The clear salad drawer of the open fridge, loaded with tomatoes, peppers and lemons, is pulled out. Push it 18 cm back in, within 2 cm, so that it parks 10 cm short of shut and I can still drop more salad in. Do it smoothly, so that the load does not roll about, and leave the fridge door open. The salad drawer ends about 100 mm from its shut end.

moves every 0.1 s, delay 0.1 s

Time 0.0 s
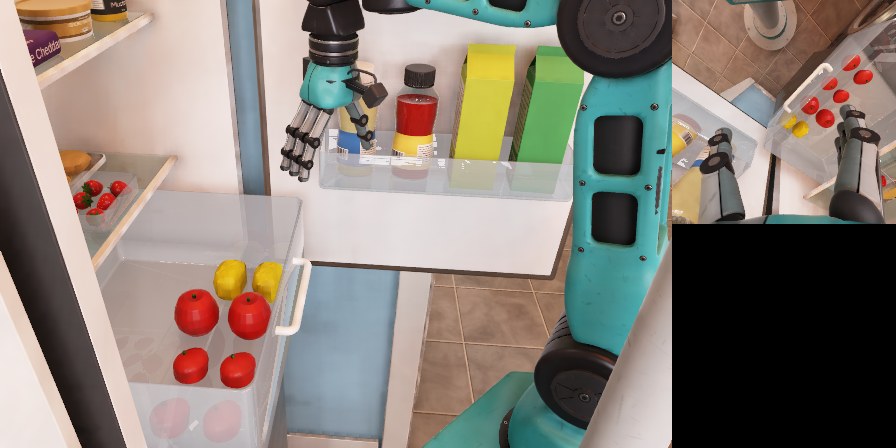C534 R499579409500600500424500435106t500436622i519562623m500562623r481562623

hold
R502503499500501500500
R505508498500504500500
R509518495500508500500
R514529492500512500500
R518537491500515500500
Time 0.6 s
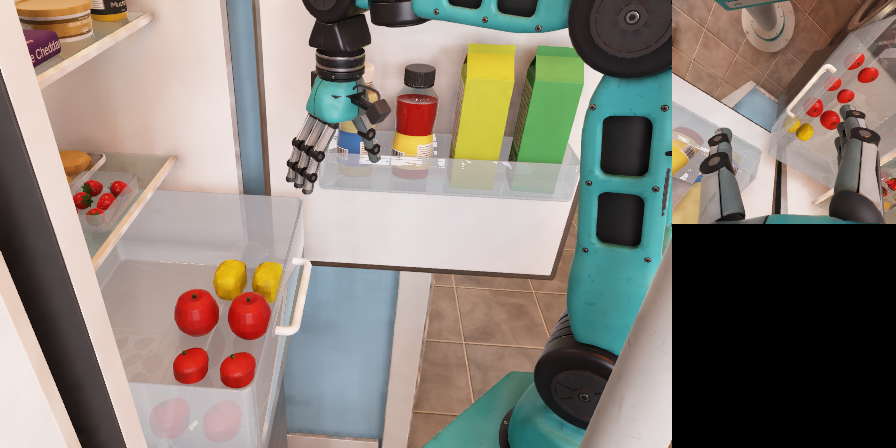C534 R502585408500600500419500442106t500436622i519562623m500562623r481562623

R518540490500517500500
R517543490500518500500
R516543490500517500500
R514544491500517500500
R512545492500518500500
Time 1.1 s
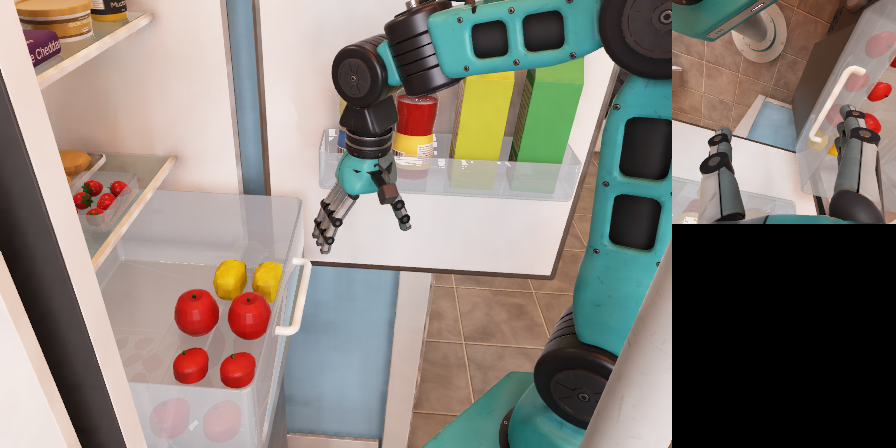C534 R512611402500600500403500474106t500436622i519562623m500562623r481562623

R508545493500517500500
R504543494500516500500
R500539496500515500500
R497532498500512500500
R496523499500508500500
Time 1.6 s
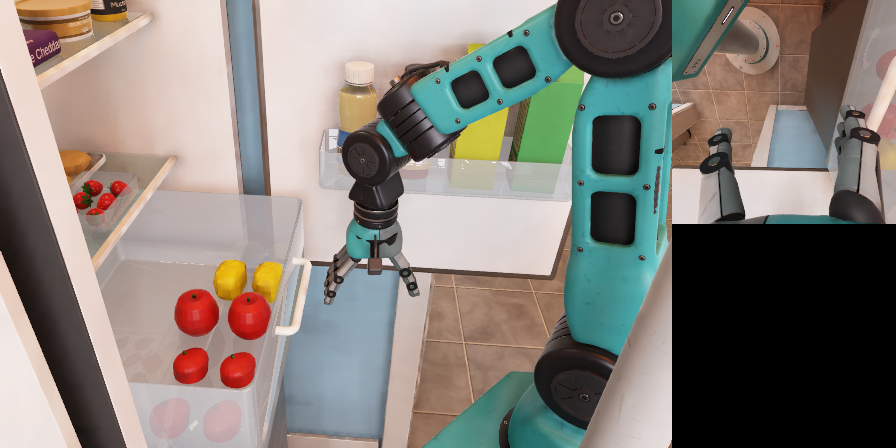C534 R513632399500600500400500501106t500436622i519562623m500562623r481562623

R497514500500505500500
R498506500500503500500
hold
R500500500
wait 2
R498500500
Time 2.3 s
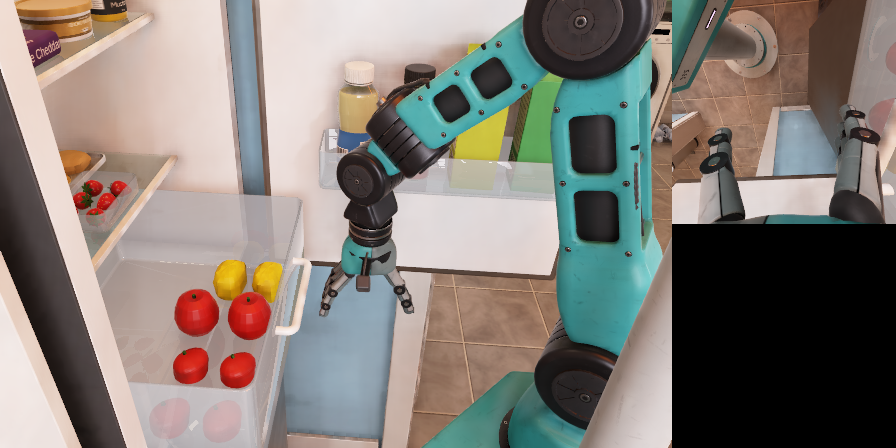C534 R512637399500600500400500508106t500436622i519562623m500562623r481562623

R496501500
R493501500
R491501500
R491501500
R491502500
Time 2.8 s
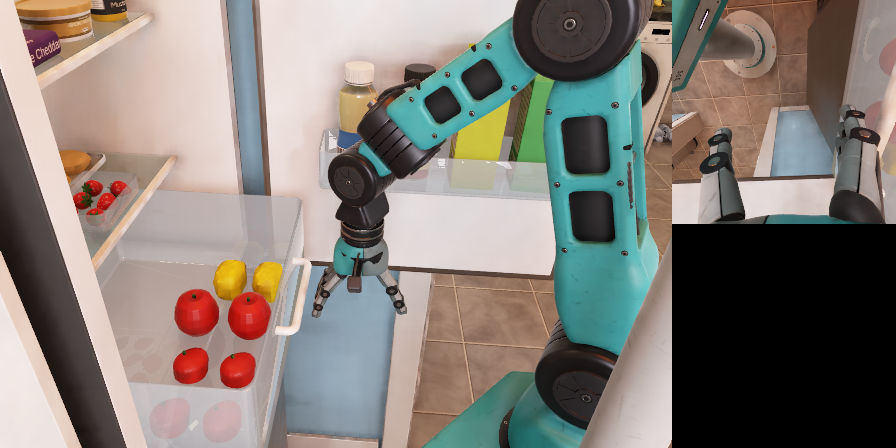C534 R509638399500600500400500508106t500436622i519562623m500562623r481562623

R490502501
R490501501
R490500500
R487500501
R482500501
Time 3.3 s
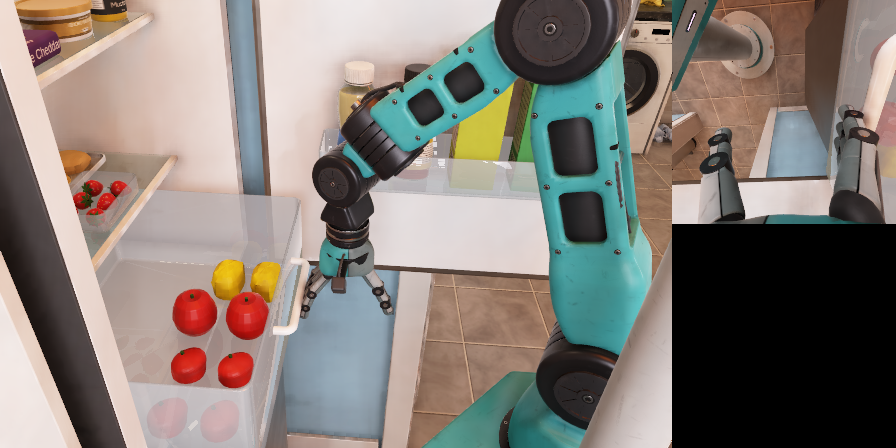C534 R504638399500600500400500508106t500436622i519561624m500561624r481562624

R478500501i500502499m500502499
R475500502i500503499r500502499
R474500502
R473500502m500503499
R473500502i500503499m500503499
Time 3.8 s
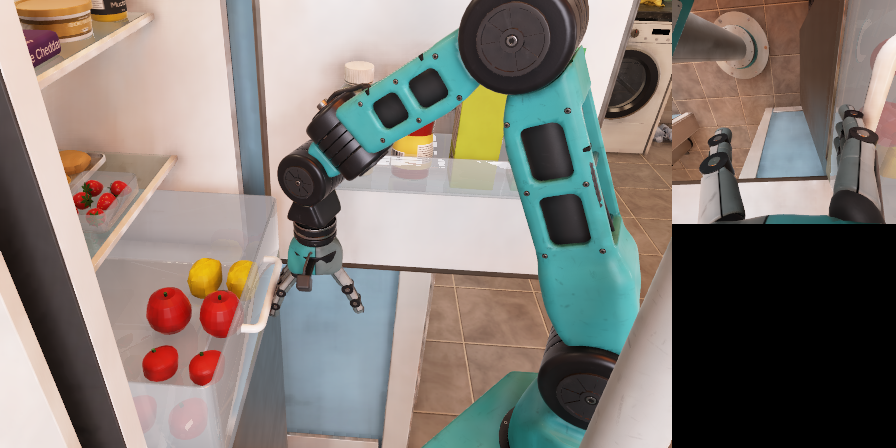C534 R491638400500600499400500508106t500436622i519562624m500561624r481562624

R472500502i500503498m500503499r500503499
R473500502i500503498m500503499
R473500502
R473500502i500504498
R472500502m500502499r500502499
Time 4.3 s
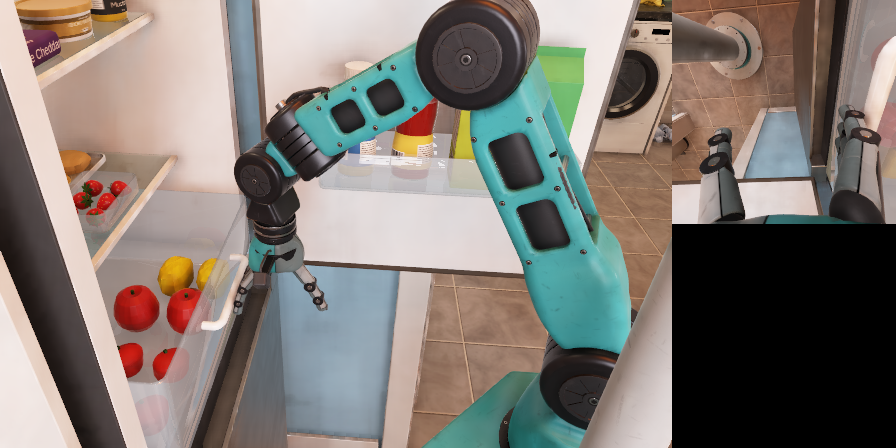C534 R476638402500600499400500508106t500436622i519562623m500563623r481563623

R473500502
R474500501i500505498
R476500501m500501499r500501499
R480500501
R484500501m500501499
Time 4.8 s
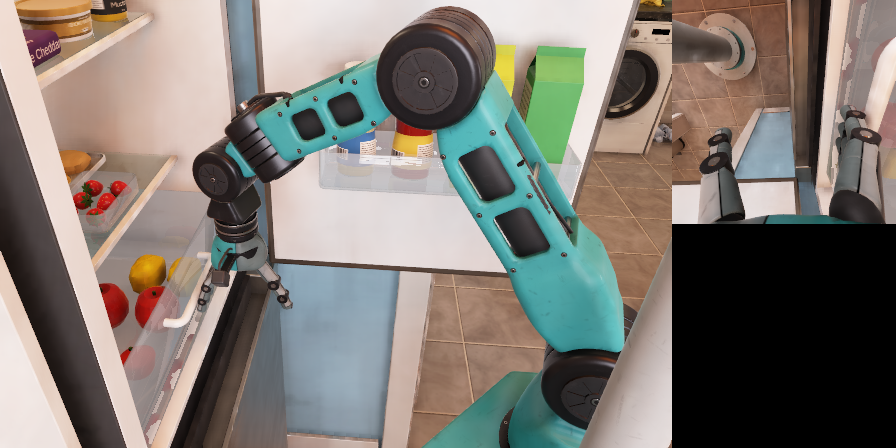C534 R465638402500600499400500508106t500436622i519563623m500563623r481563623

R488500501
R492499501
R495499500r500501500
hold
Ri500503499
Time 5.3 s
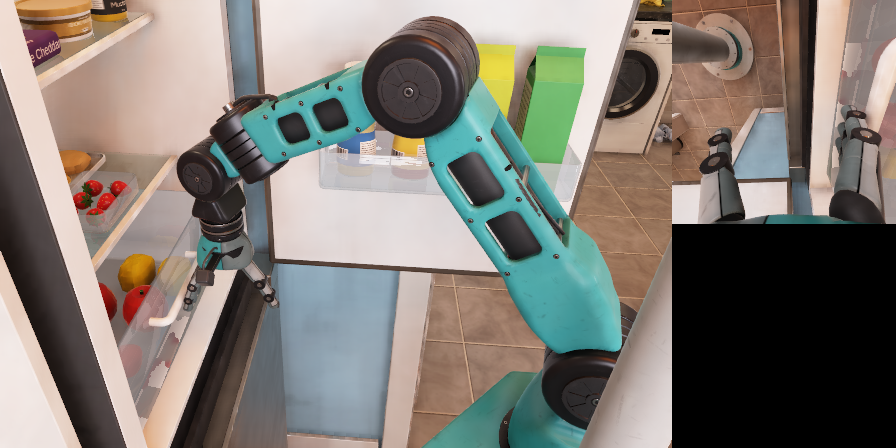C534 R461638403500600499400501508106t500436622i519563623m500563623r481563623

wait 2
R503499500i500502499
R509499500
R521497499i500499500m500500501r500499500
R534494497i500498501m500499501
R542489497i500498501
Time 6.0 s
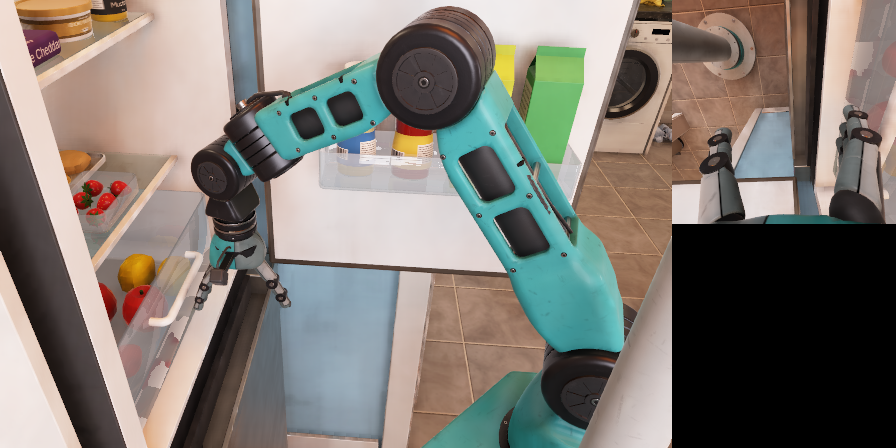C534 R469637402500600500400500508106t500436622i519564623m500564623r481563623

R546483497
R542478497
R538474497
R529477498
R517484499
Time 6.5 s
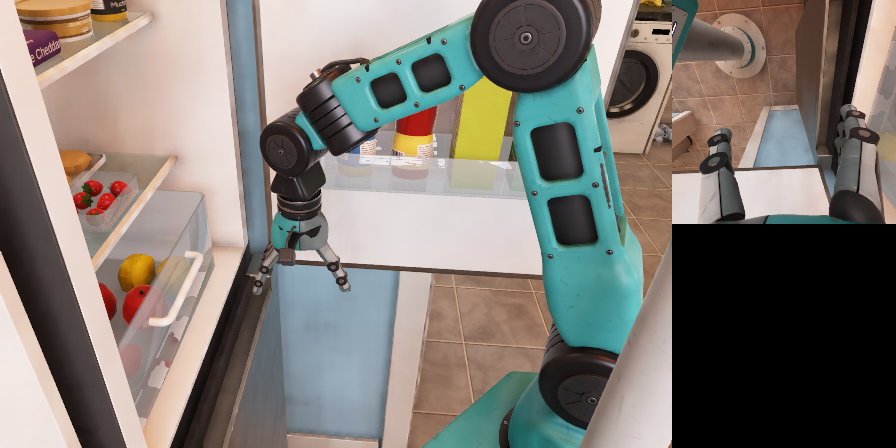C534 R490625400500600500400500508106t500436622i519563623m500563623r481563623

R508491500
hold
hold
R500500500
hold
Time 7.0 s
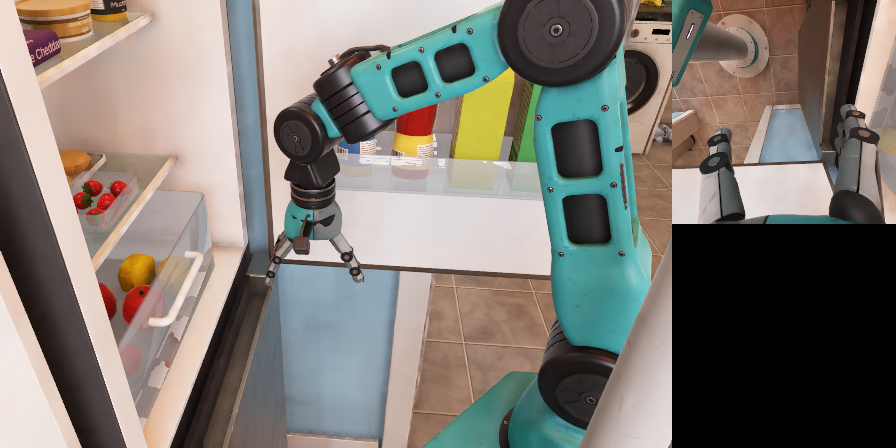C534 R493623400500600500400500508106t500436622i519563623m500563623r481563623

hold
hold
hold
hold
hold
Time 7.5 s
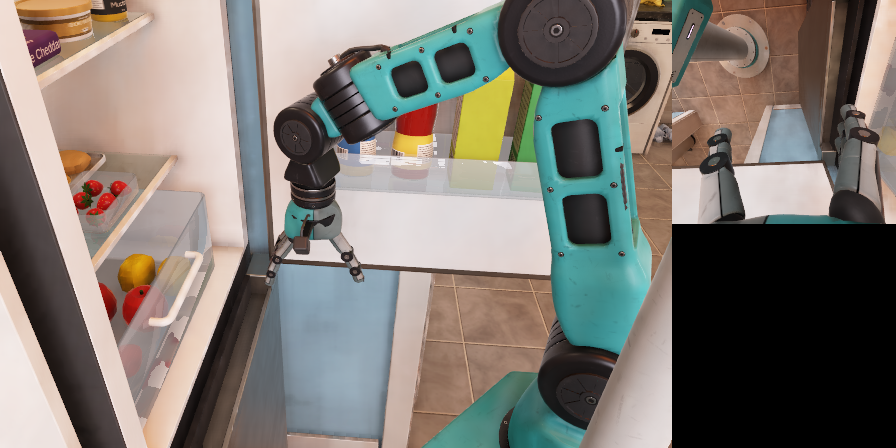C534 R493623400500600500400500508106t500436622i519563623m500563623r481563623

done
